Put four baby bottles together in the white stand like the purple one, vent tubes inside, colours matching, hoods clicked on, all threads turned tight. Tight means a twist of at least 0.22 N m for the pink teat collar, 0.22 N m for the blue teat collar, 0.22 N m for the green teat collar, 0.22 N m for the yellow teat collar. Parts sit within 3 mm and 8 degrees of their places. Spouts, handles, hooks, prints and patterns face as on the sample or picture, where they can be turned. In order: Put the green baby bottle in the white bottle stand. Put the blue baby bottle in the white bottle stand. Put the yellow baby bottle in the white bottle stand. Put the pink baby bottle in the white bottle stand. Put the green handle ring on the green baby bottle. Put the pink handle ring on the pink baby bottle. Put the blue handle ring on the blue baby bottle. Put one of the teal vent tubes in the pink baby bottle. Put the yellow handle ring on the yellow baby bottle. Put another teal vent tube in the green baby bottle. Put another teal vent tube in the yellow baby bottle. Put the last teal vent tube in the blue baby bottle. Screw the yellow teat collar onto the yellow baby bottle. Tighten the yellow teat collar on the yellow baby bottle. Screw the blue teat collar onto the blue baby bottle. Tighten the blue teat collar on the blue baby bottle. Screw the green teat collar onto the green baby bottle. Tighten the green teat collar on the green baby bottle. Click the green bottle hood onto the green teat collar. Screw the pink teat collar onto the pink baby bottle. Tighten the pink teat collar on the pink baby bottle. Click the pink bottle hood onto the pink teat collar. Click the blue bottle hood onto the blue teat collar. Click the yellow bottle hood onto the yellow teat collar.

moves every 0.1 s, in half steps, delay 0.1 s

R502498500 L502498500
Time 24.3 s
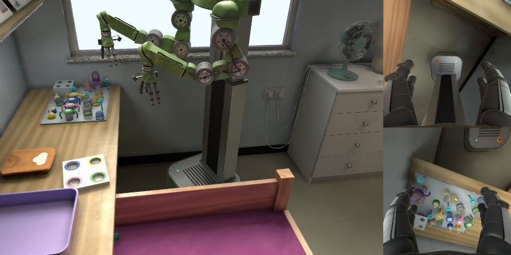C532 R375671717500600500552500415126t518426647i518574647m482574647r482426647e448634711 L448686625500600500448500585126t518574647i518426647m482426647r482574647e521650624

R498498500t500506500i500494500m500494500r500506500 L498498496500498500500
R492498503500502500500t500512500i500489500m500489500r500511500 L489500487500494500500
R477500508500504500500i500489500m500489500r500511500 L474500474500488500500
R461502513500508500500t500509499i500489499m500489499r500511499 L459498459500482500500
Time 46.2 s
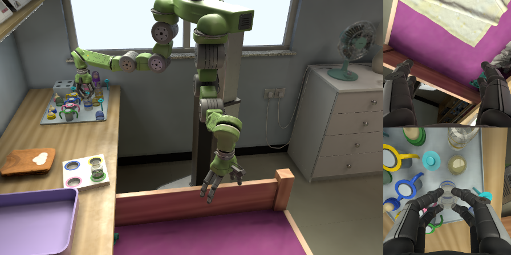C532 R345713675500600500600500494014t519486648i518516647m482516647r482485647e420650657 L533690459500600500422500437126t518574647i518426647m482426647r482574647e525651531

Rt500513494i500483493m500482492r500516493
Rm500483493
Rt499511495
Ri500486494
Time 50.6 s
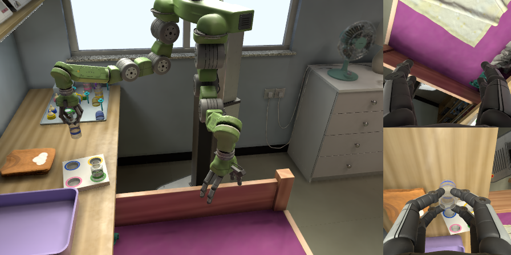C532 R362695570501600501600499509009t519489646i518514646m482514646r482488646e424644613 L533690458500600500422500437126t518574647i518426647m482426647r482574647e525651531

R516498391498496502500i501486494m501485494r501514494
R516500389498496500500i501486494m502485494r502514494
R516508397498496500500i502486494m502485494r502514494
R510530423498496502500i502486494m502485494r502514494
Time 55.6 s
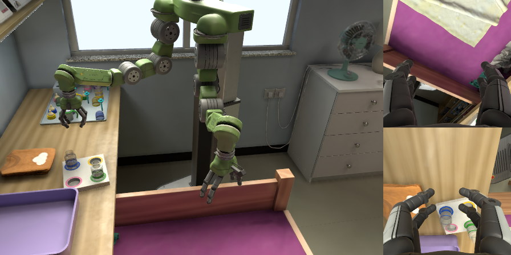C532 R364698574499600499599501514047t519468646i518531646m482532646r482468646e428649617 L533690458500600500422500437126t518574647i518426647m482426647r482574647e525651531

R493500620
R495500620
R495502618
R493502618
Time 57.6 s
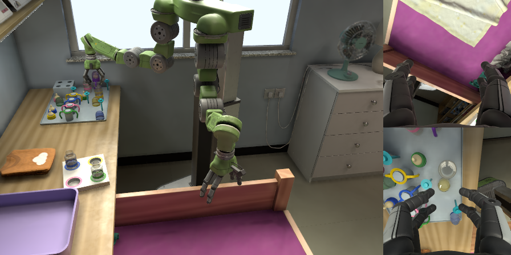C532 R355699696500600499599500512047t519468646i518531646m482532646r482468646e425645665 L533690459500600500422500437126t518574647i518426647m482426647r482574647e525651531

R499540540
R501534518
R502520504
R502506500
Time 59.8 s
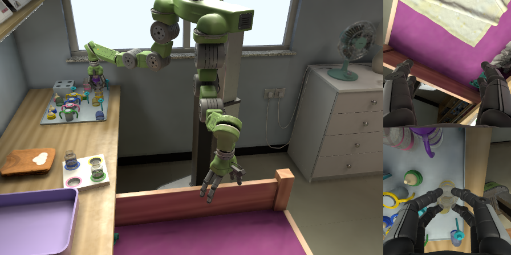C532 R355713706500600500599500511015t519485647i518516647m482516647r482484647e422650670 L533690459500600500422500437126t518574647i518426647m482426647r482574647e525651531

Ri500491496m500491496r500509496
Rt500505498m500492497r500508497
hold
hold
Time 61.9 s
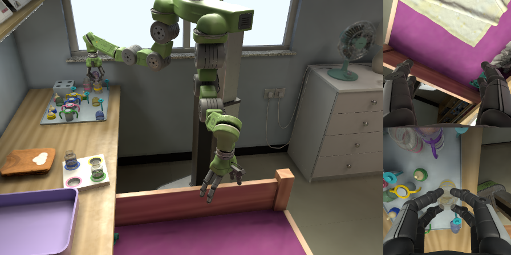C532 R355700706500600500599500511011t519487646i518513645m482514645r482486645e422644669 L533690459500600500422500437126t518574647i518426647m482426647r482574647e525651531

R500472400t499507497i501490496m501490496r501511496
R498484390t499508497i501488496m501489496r501512495
R499494386t499509496i501488495m501488495r501513494
R499496386
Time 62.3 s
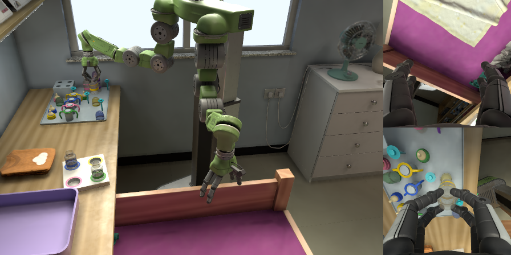C532 R354692685500600500599500511010t519487645i518513645m482514645r482486645e425644660 L533690459500600500422500437126t518574647i518426647m482426647r482574647e525651531

R499498388r501512495
R501500388t500506497i501490496m501490496r501509496
R501502388t500507497i501488495m501488496r501511496
R503502386t500504499i501493498m501493498r501507498
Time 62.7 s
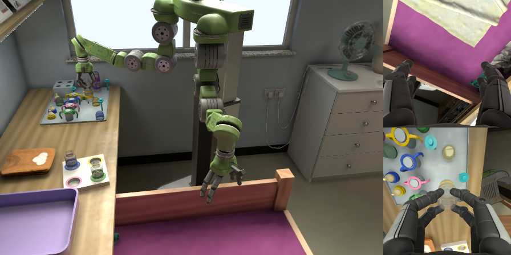C532 R354692661500600501599500511010t519487645i518513645m482514645r482487645e428646650 L533690459500600500422500437126t518574647i518426647m482426647r482574647e525651531

R505502386t499505498i501492497m501492497r501508497
R507502388t499506497i501490496m501490496r501510496
R512502389t499506498i501492497m501492497r501509497
R516502389t500505498m501493497r501508497
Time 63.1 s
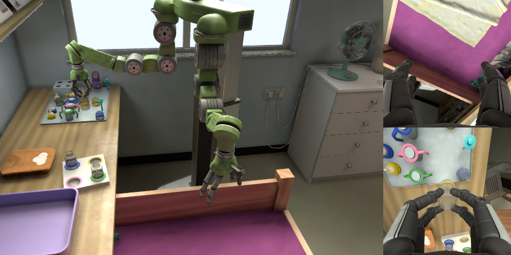C532 R355692636500600501599500511011t519487645i518513646m482514645r482486645e429648641 L533690458500600500422500437126t518574647i518426647m482426647r482574647e525651531

R522502389t500506498i501491497m501491497r501509497
R526502392t500505498i501493497m501493497r501508497
R532500392t499505498i501493497r501508497
R536502394t499506498i501491497m501491497r501510497
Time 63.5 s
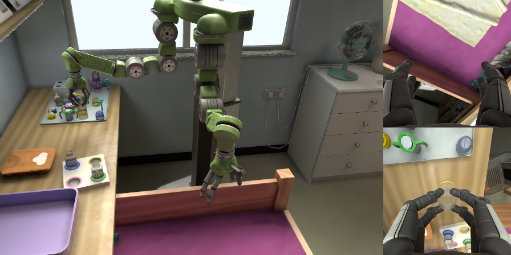C532 R359693612500600501599500511011t519487645i518513646m482514645r482486645e431650633 L533690458500600500422500437126t518574647i518426647m482426647r482574647e525651531

R540502395t499505498i501492497m501493497r501508497
R544502397i501492497r501508497
R548502399i501492497m501492497r501509497
R550502399t500507497i501490496m501490496r501510496
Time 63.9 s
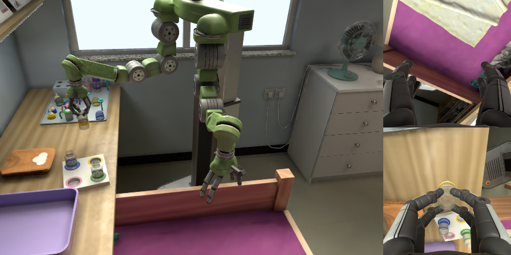C532 R366694592500600501599500511011t519487645i518513645m482514645r482486645e433651625 L533690458500600500422500437126t518574647i518426647m482426647r482574647e525651531

R552502400t500505498i501492497m501492497r501508497
R554502402t500506498i501491497m501491497r501509497
R554500402t499507497i501489495m501489496r501511495
R551502404t499508497i501487495m501487496r501513495
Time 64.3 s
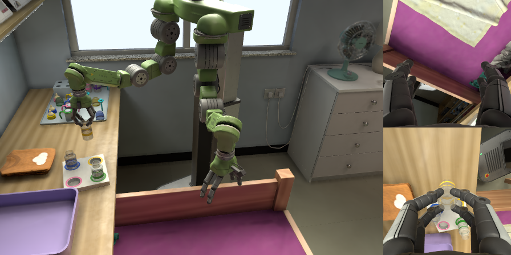C532 R379694567500600501599500511011t519487645i518513645m482514645r482486645e435652615 L533690458500600500422500437126t518574647i518426647m482426647r482574647e525651531

R549510407i501487495r501513495
R546520417i501488495m501488495r501512495
R532536444i501488495m501488495r501513495
R516548473
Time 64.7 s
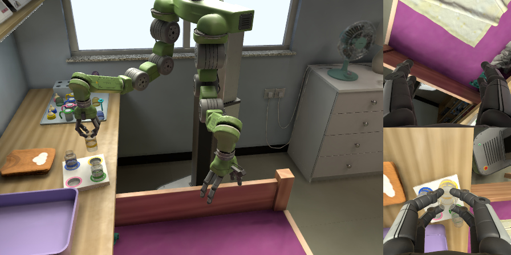C532 R388696549500600501599500511010t519487645i518513645m482514646r482486645e437653605 L533690458500600500422500437126t518574647i518426647m482426647r482574647e525651531

R504542494
R500526502
R500510504t499506497i501491496m501491496r501510496
Rt499505498i501493497m501494497r501508497
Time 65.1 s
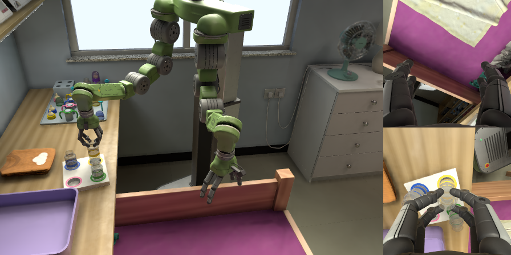C532 R392705543500600500599500511010t519487645i518513645m482514645r482486645e438657603 L533690458500600500422500437126t518574647i518426647m482426647r482574647e525651532

Ri501493497m501494497r501508497
R500498502i501493497m501493497r501508497
R500500502i501493497m501492497r501508497
R500504502
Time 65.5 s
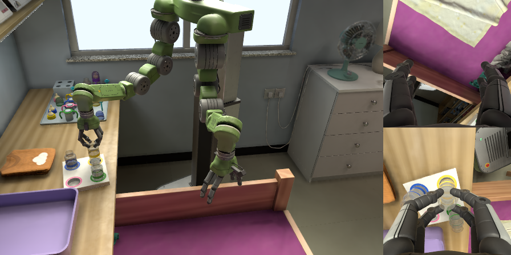C532 R392706543500600500599500511011t518487645i518513645m482515645r482486645e438657603 L533690458500600500422500437126t518574647i518426647m482426647r482574647e525651531

R500510504
R500516504
R500518502
R500518502
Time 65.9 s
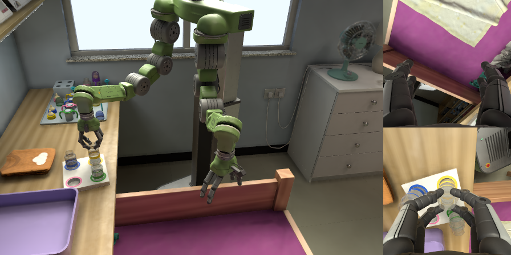C532 R391709543500600500599500511011t518487645i518514645m482515645r482486645e438658604 L533690458500600500422500437126t518574647i518426647m482426647r482574647e525651531

R502518502
R502518504
R500514502
hold
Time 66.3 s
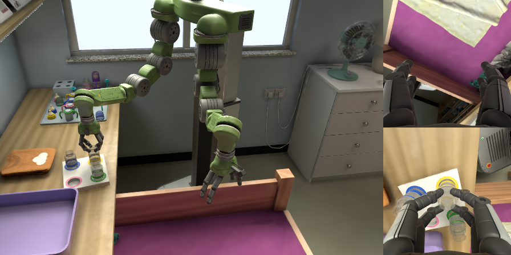C532 R391712543500600500599500511011t518487645i518514645m482515645r482486645e438660604 L533690458500600500422500437126t518574647i518426647m482426647r482574647e525651531

hold
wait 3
R502498504
R502498506
hold
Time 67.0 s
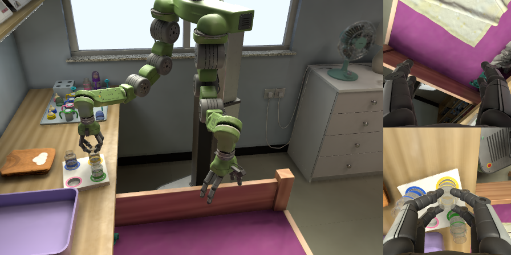C532 R391713543500600500599500511011t518487645i518514645m482515645r482486645e438660604 L533690458500600500422500437126t518574647i518426647m482426647r482574647e525651531

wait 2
R500500502t500502499i500496499m500496499r500504499
R500502502t500501500i500499500m500499500r500501500
Rt500499500i500501500m500501500r500499500
R502498504t500498500i500502500m500502500r500498500
R502490504t500497500i500502500m500502500r500498500
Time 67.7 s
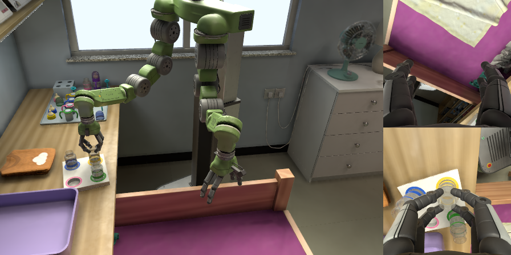C532 R391713543500600500599500511013t519486646i518515646m482516646r482485646e438660604 L533690458500600500422500437126t518574647i518426647m482426647r482574647e525651531

R500476502t500497500i500503500m500503500r500497500
R500454504t500489500i500510500m500510500r500490500
R499438510500502500500t500484500i500516500m500514500r500483500
R489438537500508500500t500487501i500513501m500511501r500487501
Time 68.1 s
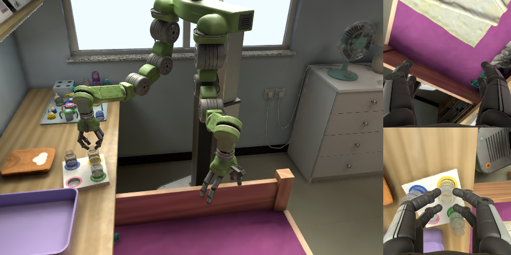C532 R391707544500600500599500511026t519479646i518521646m482522646r482480646e438658604 L533690458500600500422500437126t518574647i518426647m482426647r482574647e525651531

R479448569500514500500t500494501
R471470594500518500500
R466490608500522500500m500501500
R463502614502524500500m500501500
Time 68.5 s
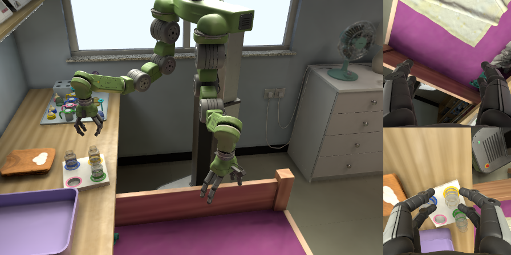C532 R386698559500600499600500500046t519469647i518531647m482530647r482469647e438656611 L533690458500600500422500437126t518574647i518426647m482426647r482574647e525651531

R465504614502524500500
R465504612502524498500
R465502612502524498500
R465502612502524500500
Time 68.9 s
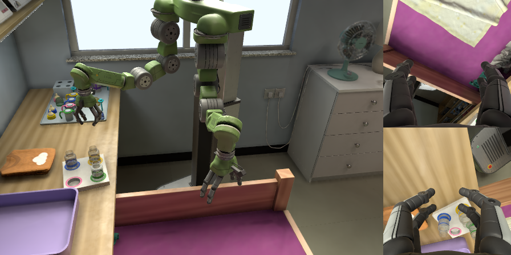C532 R378698582500600499598500482046t519469647i518531647m482531646r482469647e439659623 L533690458500600500422500437126t518574647i518426647m482426647r482574647e525651531

R465504612502524500500
R463504612500524500500
R463502612500524500500
R465504612502522500500
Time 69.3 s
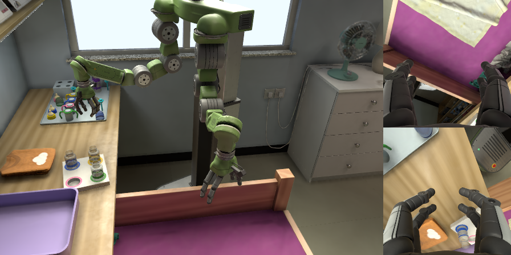C532 R371699602500600499594500467046t519469647i518531647m482531646r482469647e439660632 L533690458500600500422500437126t518574647i518426647m482426647r482574647e525651531

R466504610502522500500
R466502610502524500500
R466502610502524500500
R466502610502524500500
